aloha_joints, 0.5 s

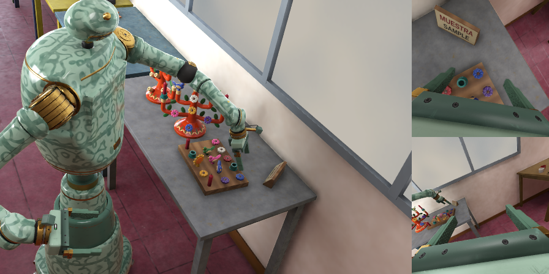R joints -43 32 59 115 -76 73 -82, 289 -475 1143, 84 50 -21, 48 -87 -12, 110. L joints 64 33 -76 67 76 -72 -124, 611 256 941, 37 -1 -93, -2 -100 0, 110. Torso joints 447. Base. Camera 643 -1185 2112, -11 79 -61, 96 25 15
[1.124, 0.573, -1.332, 1.164, 1.325, -1.249, -2.162, 1.00, -0.742, 0.561, 1.038, 2.003, -1.326, 1.271, -1.435, 1.00, 0.447, 0.000, 0.000, 0.000]

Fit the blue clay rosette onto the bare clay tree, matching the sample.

[1.055, 0.500, -1.338, 1.008, 1.259, -1.110, -2.256, 0.53, -0.742, 0.561, 1.038, 2.003, -1.326, 1.272, -1.435, 1.00, 0.447, 0.000, 0.000, 0.000]
